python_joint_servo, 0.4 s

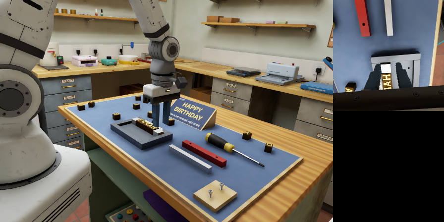R joints 31 18 130 1 31 88, 394 -200 82, 1 0 -100, -87 50 -1, 29. Torso joints 542. Base. Camera -251 -420 360, 90 28 -33, 32 -95 5
arm.servo_j([0.544, 0.320, 2.270, 0.015, 0.547, 1.539])
arm.gripper.move(0.029)
torso.move(0.542)
base.move(0.000, 0.000, 0.000)

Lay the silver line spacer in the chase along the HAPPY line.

arm.servo_j([0.775, 0.348, 2.255, 0.004, 0.534, 1.316])
